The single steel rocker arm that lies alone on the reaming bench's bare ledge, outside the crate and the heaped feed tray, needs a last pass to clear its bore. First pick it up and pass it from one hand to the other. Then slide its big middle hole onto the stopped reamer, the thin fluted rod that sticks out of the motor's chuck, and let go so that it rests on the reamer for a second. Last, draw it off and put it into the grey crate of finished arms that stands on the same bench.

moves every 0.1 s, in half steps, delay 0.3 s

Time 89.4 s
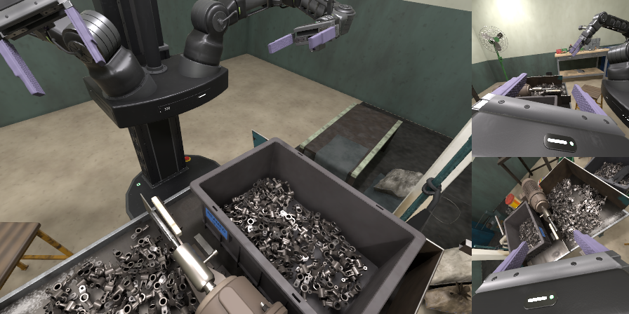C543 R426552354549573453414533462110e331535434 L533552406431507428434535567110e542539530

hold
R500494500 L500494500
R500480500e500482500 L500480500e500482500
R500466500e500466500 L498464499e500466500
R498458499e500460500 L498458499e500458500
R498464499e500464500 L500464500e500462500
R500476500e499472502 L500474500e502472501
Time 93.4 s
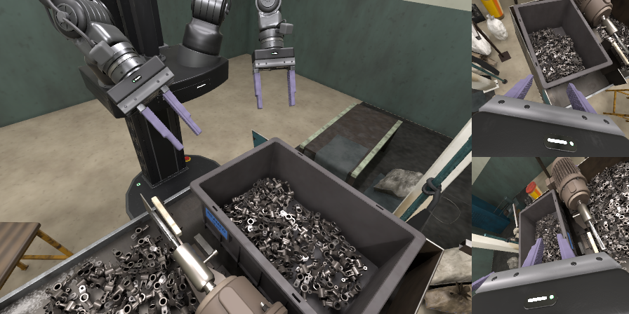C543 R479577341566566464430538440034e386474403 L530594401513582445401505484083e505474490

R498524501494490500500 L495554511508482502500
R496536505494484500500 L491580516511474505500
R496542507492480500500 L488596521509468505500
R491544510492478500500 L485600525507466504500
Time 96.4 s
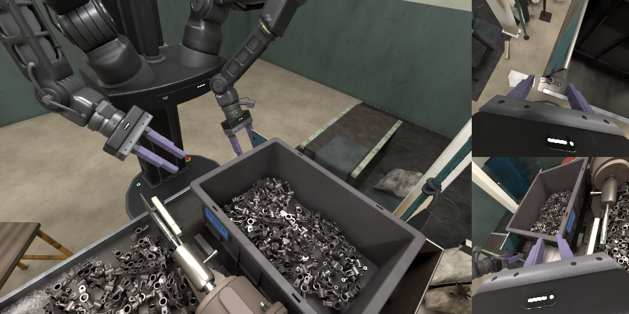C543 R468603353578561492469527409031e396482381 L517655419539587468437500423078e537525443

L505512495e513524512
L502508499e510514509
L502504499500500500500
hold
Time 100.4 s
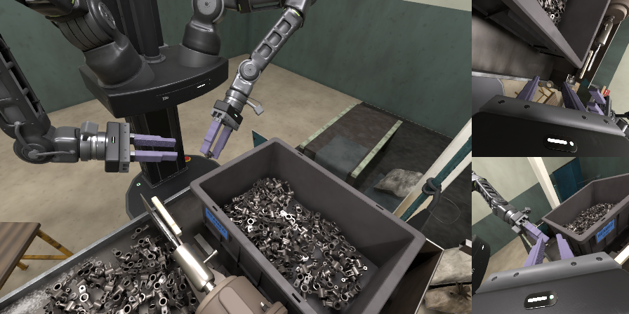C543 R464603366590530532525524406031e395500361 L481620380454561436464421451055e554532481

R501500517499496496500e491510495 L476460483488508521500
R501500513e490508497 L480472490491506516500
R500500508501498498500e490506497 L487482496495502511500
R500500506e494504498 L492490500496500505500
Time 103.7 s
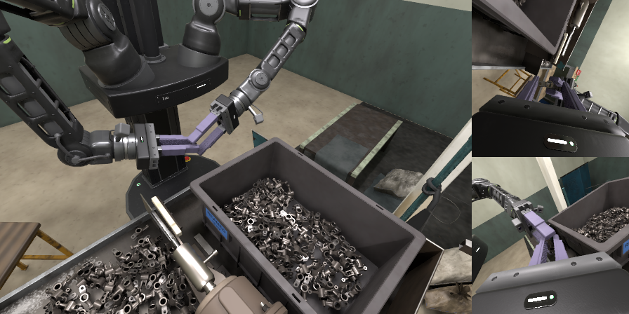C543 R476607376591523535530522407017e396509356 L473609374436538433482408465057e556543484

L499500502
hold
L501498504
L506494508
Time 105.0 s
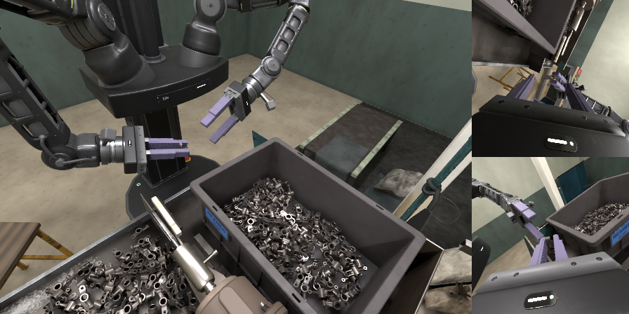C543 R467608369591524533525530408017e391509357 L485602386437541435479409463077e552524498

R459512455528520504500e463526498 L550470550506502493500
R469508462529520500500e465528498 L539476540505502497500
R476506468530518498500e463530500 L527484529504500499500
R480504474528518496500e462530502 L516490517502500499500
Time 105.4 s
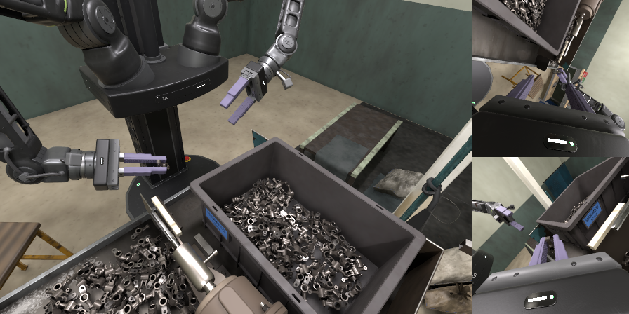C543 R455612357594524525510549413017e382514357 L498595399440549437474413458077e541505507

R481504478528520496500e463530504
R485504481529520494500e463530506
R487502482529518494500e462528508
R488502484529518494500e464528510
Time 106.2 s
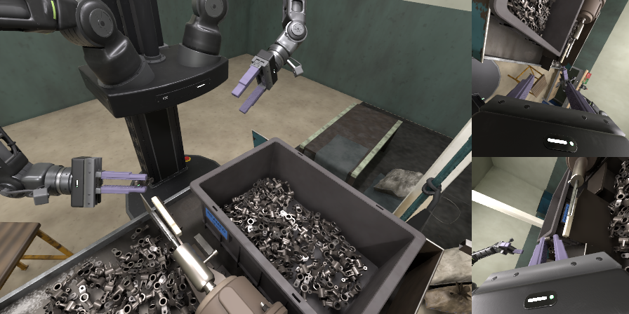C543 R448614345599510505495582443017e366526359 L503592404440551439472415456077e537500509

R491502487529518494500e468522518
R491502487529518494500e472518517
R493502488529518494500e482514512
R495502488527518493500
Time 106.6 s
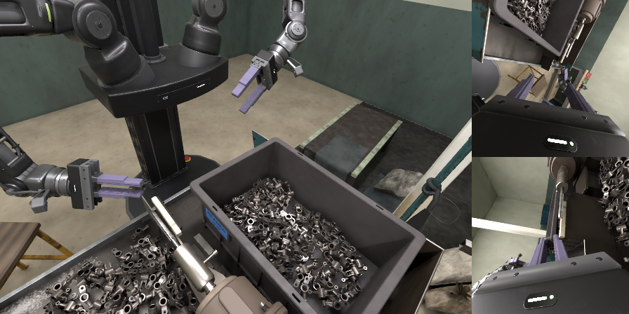C543 R446615342600504493494593464017e358532363 L503592404440551439472415456077e538500509

R498504487525518493500
R502506486523516494500
R507506483518510495500
R512506480511506497500
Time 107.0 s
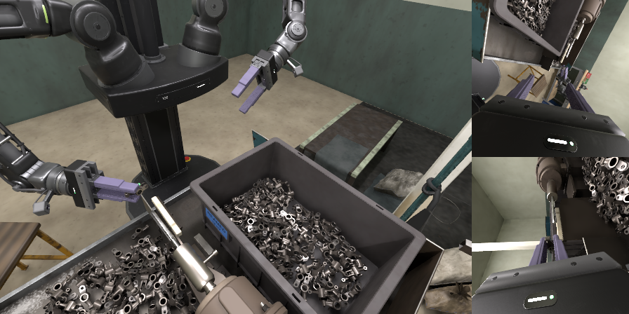C543 R444616339598502480495599486017e355535365 L503592404440551439472415456077e537500509

R516506482504504499500
R514506487502502501500
R508502494
R503498497
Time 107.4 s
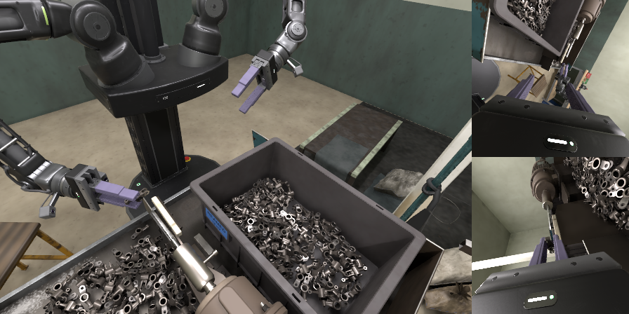C543 R446618335596501473498600498017e356537363 L503592404440551439472415456077e537500509

R500498500
hold
hold
hold
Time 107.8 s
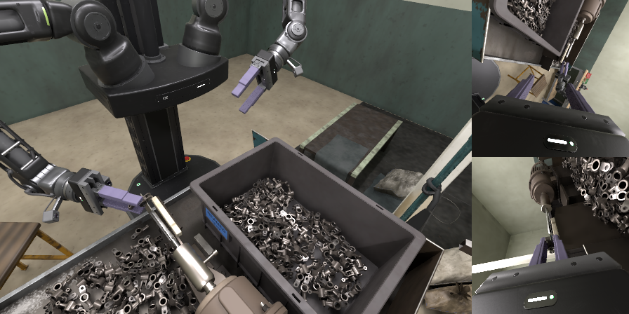C543 R448618333596502473498600498017e357538363 L503592404440551439472415456077e537500509

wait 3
R502498501
hold
R504500499500502500500
R507500496
R509500496500504500500
R507500496
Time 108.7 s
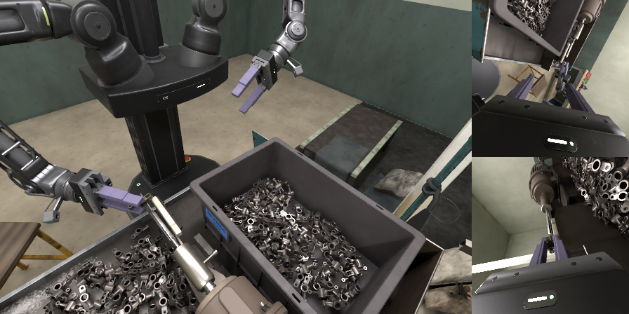C543 R448618333596502473498600498017e357538363 L503592404440551439472415456077e537500509

R507500496500502500500
R507500496500502500500
R507500496
R508500494
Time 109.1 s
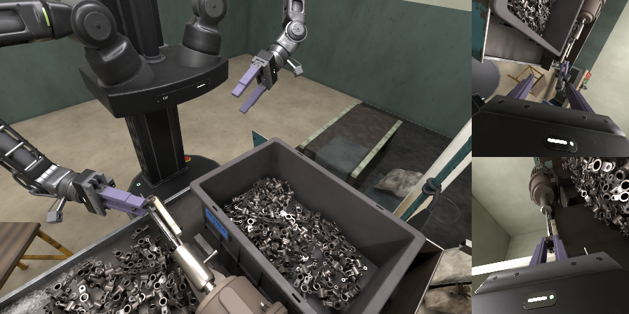C543 R450619332596502471498600499017e357539362 L503592404440551439472415456077e537500509

R508498494
R508498494
R506498493
R506498493
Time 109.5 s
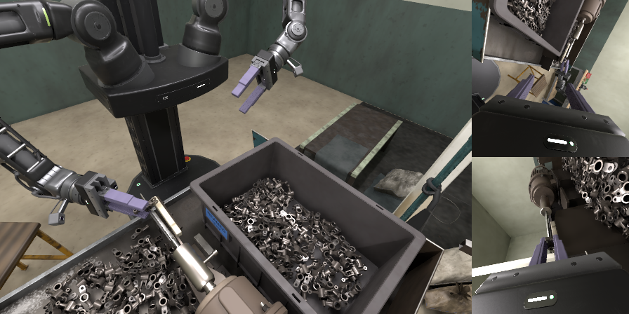C543 R452619330595502470498600499017e358540361 L503592404440551439472415456077e537500509

R506498493
R506498493
R505498495
R505498497
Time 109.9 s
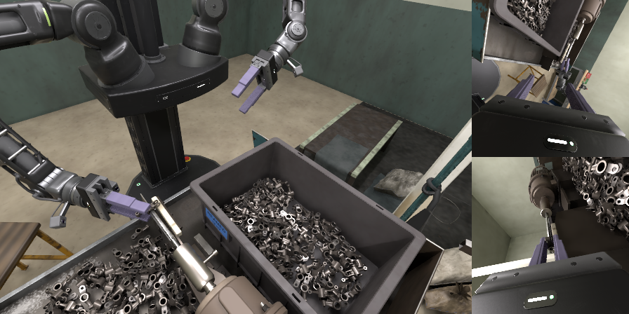C543 R453619328595502470498600499017e359540361 L503592404440551439472415456077e537500509

R502498499
hold
hold
R502498499
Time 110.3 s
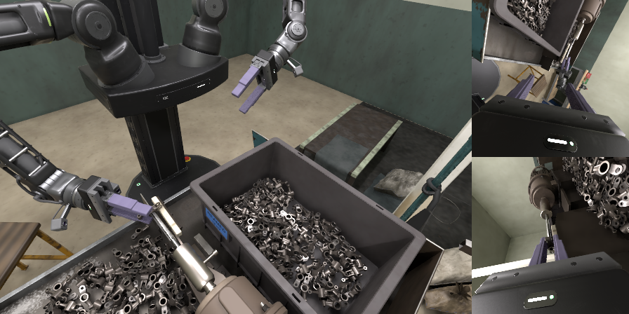C543 R455619327595502470498600499017e360540360 L503592404440551439472415456077e537500509

R506498493
R512498489
R517498484501502498500
R521498479
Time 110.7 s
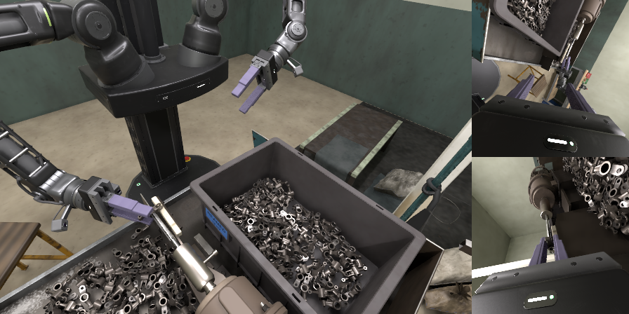C543 R456619326595502470498600499017e360540360 L503592404440551439472415456077e537500509

R524498476500500500500
R526498474e513508491
R526498474e510510493
R521498477
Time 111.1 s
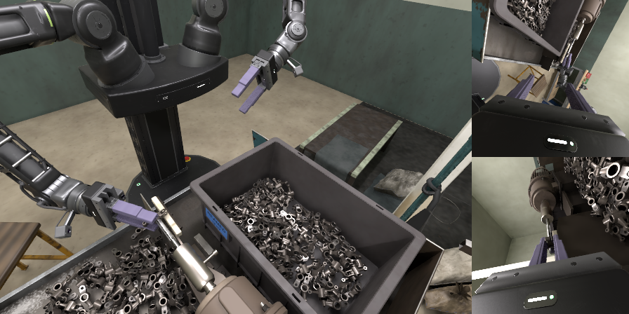C543 R460619321595501470498600499017e363542358 L503592404440551439472415456077e537500509

R518498480
R514498487
R509498492
hold
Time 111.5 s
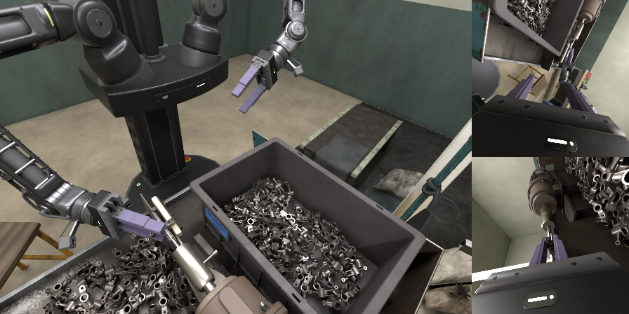C543 R465619316595501470498600499017e365544356 L503592404440551439472415456077e538500509

R500498500500500500535
hold
hold
hold
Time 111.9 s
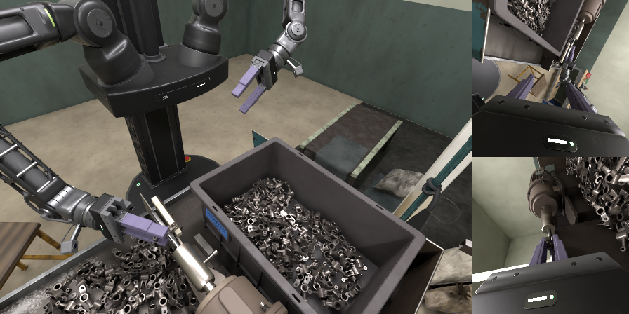C543 R466619314595501470498600499017e366544356 L503592404440551439472415456077e538500509

hold
hold
hold
hold
hold
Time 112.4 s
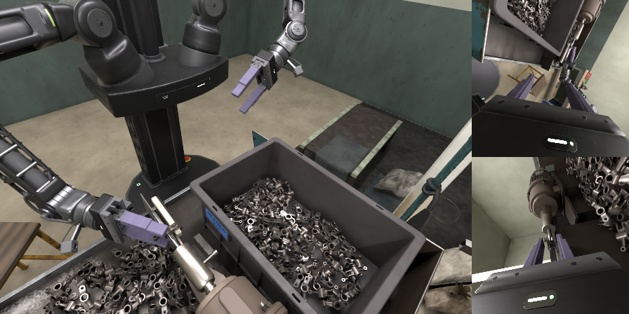C543 R466619314595501470498600499036e366544356 L503592404440551439472415456077e538500509

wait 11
R499498502500500500460
R499498502500500500460
R499498502500500500460
hold
hold
R499498504500500500463
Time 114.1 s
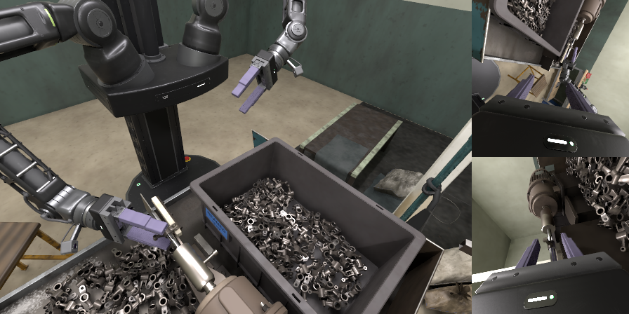C543 R466619314595502470498600499052e366544355 L503592404440551439472415456077e538500509

hold
hold
hold
hold
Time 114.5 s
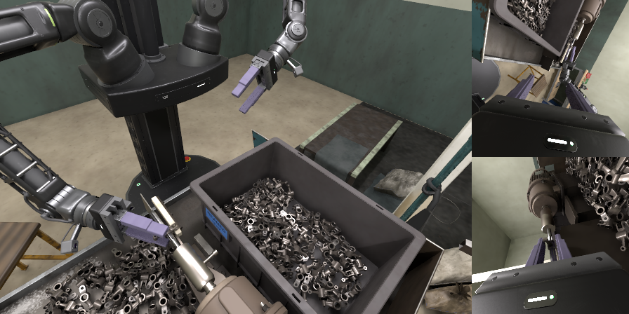C543 R466619314595502470498600499018e366544356 L503592404440551439472415456077e538500509

R497498503
R493498509
R485498517498500499500
R476498526
R469498535
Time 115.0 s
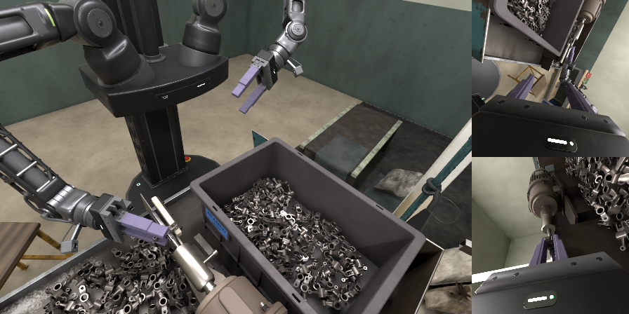C543 R466619315595502470498600499017e366544356 L503592404440551439472415456077e538500509

R464498540
R463498542
R463498542
R464498540
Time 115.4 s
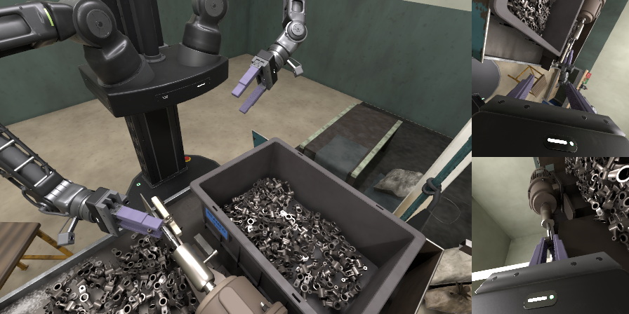C543 R461619321595501469498600499017e362542358 L503592404440551439472415456077e538500509

R467498536
R475490530498498501500
R483478524495496505500
R493468519493494509500e497452512
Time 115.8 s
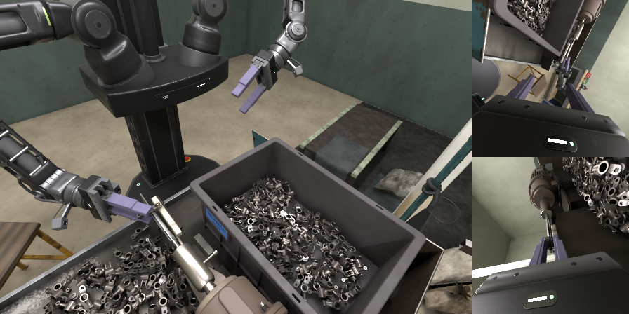C543 R453619329595501469498600499017e358540362 L503592404440551439472415456077e538500508

R502460515490492514500e499436516
R513458514488490520500e515422513
R525460513487488523500
R537466515486486527500
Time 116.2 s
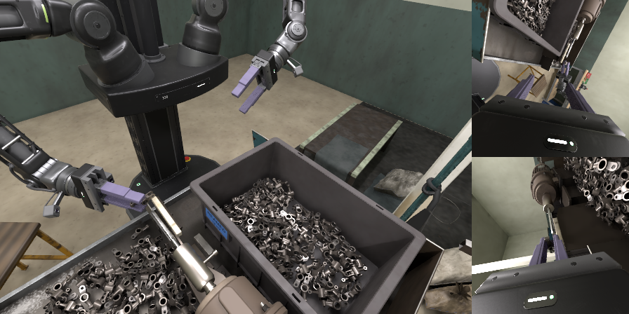C543 R450614334596505472493600495017e357529365 L503592404440551439472415456077e537500509

R548474516487484530500
R556480514489482530500
R561486511488482528500
R568490511488480528500
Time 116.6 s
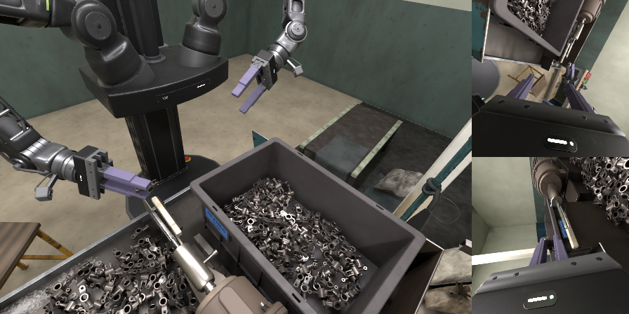C543 R456606337596522480475595483017e365512367 L503592404440551439472415456077e537500509

R574494511487480530500
R579500508485482529500
R586504506484482527500
R590510505484480527500
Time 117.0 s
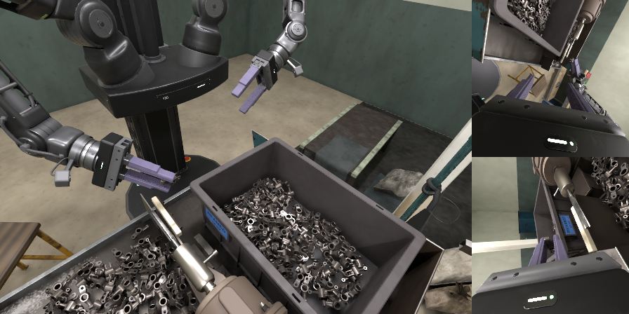C543 R471604339591541491458586470017e376501367 L503592404440551439472415456077e537500509

R592516505482480526500
R591522503479484523500
R589526502477484523500
R586528504475486522500
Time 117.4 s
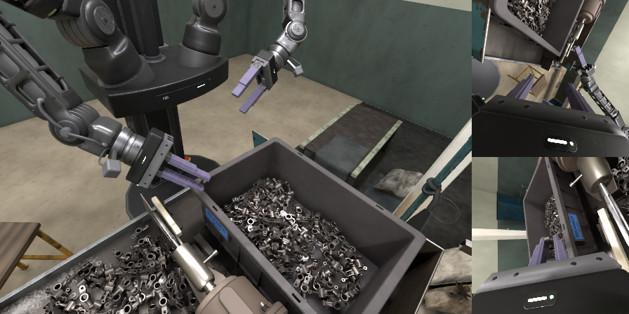C543 R490606340581558498448572454017e389500363 L503592404440552439472415456077e537500509

R580530502473488521500
R570534503472488519500
R564534502470488517500
R555530497467492514500
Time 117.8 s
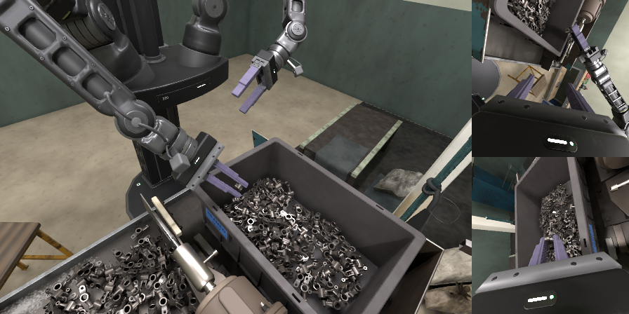C543 R510613340570571496444553436017e405507357 L503592404440551439472415456077e537500509

R549530504467492514500
R541532503467494514500
R532534505468494512500
R526536503473494509500
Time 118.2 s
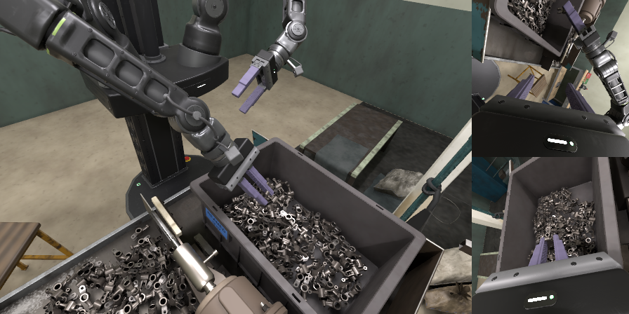C543 R524621341561577484444529422017e415519351 L503592404440551439472415456077e537500509

R518540501477496506500
R513542498484498504500
R507542496493498502500
R503536497498498501500
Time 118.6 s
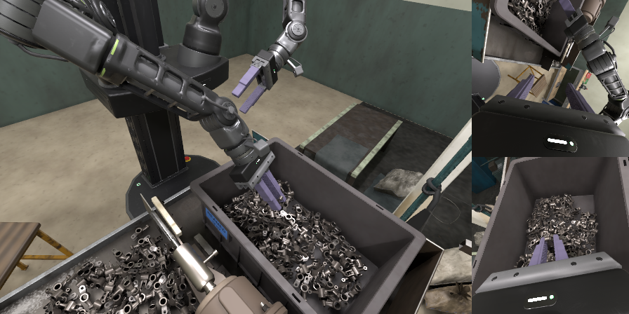C543 R532628341556577470447506416017e427527351 L503592404440551439472415456077e537500509

R500526500
R498516501
R498508499
R498504499
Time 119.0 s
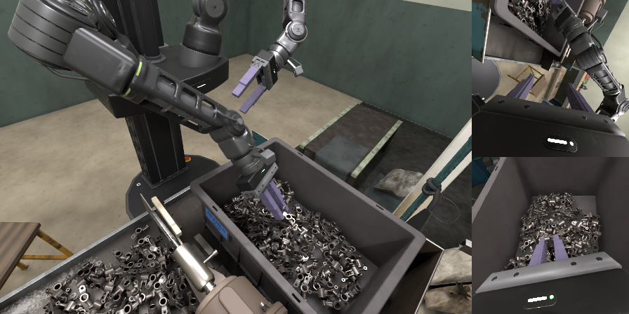C543 R533637340555577467448500415017e430533351 L503592404440551439472415456077e537500509

hold
R498498501
hold
hold
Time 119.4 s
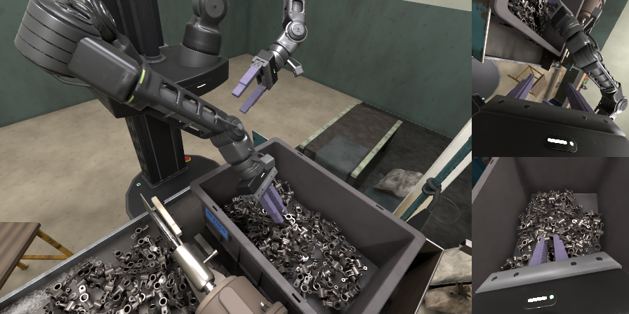C543 R533639340555577467448501415017e431535351 L503592404440551439472415456077e537500509

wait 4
R498498501500502500533
hold
hold
hold
R498498499
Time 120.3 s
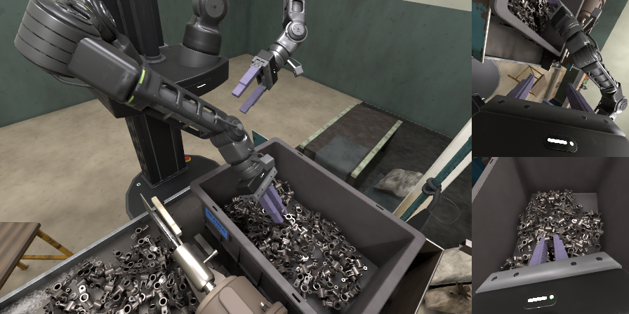C543 R533639340555577466447501415017e431535351 L503592404440551439472415456077e537500509

hold
hold
hold
hold
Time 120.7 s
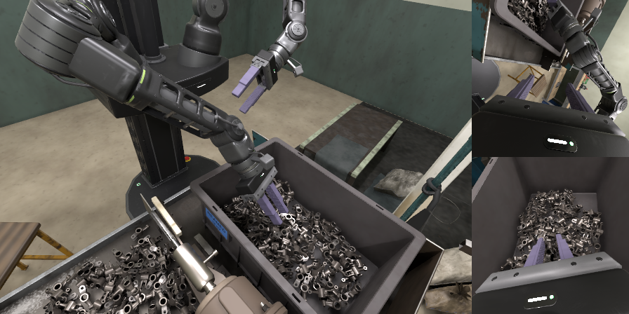C543 R533639340555577466447501415039e431534351 L503592404440551439472415456077e537500509

hold
R497494503
R493488504
R488476507
R483464510e482474499
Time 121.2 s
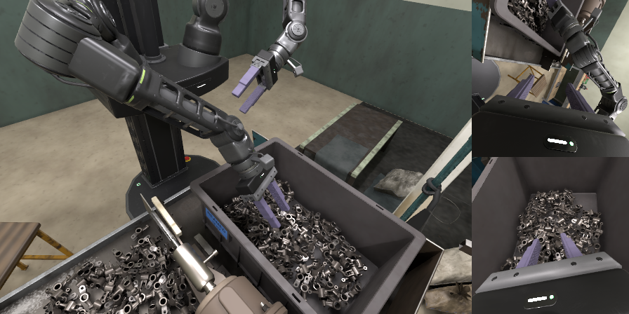C543 R533639340555577466447501415050e430534351 L503592404440551439472415456077e537500509

R477450514498500499500e471466498
R472438519497500497500e470452504
R472430525496498493500e463448506
R471424529494498490500e457452506
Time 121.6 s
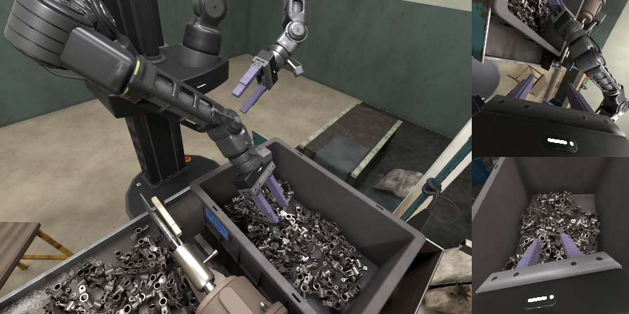C543 R530633342555577466447500415050e426528351 L503592404440551439472415456077e537500509

R468420531493500490500e454454508
R468418532491500487500
R470422533491500487500
R475432530493500488500
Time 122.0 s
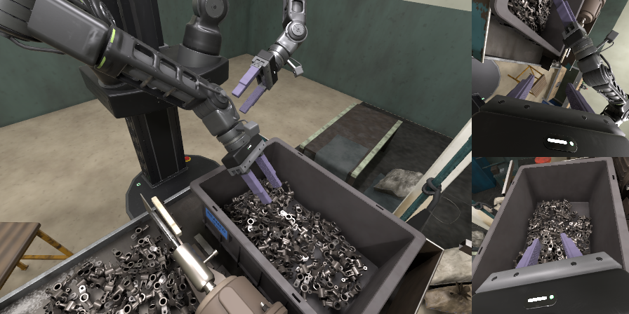C543 R524617348559572464448500415050e417517352 L503592404440551439472415456077e537500509

R481446524494500490500
R485464517496500493500
R491478510
hold
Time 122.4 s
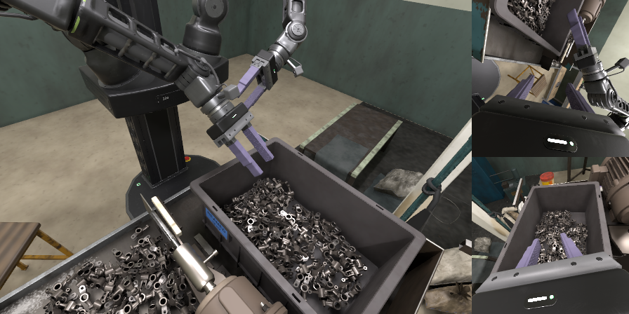C543 R518601354566564460448500415050e409508356 L503592404440551439472415456077e537500509

hold
hold
hold
hold
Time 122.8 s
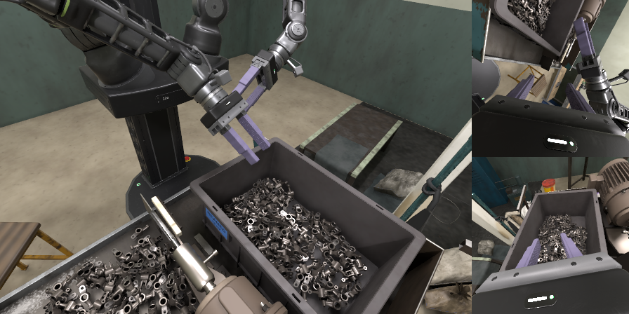C543 R517598356567562459448500415050e408506357 L503592404440551439472415456077e537500509

hold
hold
hold
hold
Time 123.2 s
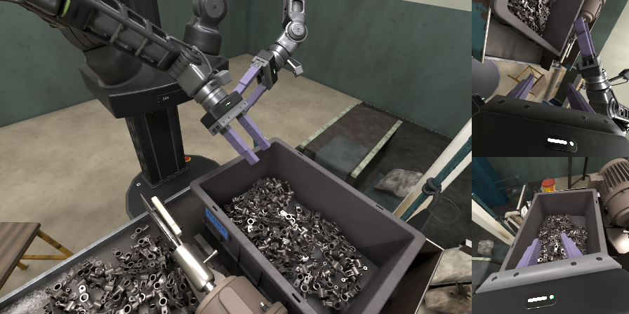C543 R517598356567562459448500415050e408506357 L503592404440551439472415456077e537500509

hold
hold
hold
hold
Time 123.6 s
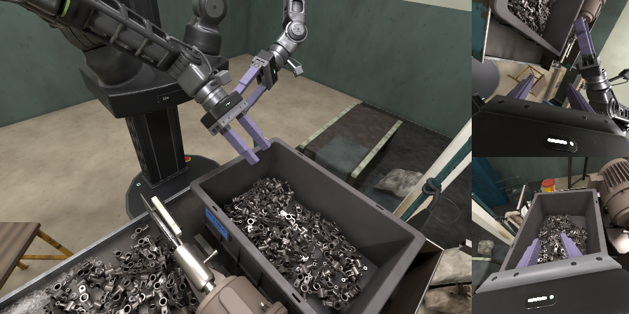C543 R517598356567562459448500415050e408506357 L503592404440551439472415456077e537500509

done
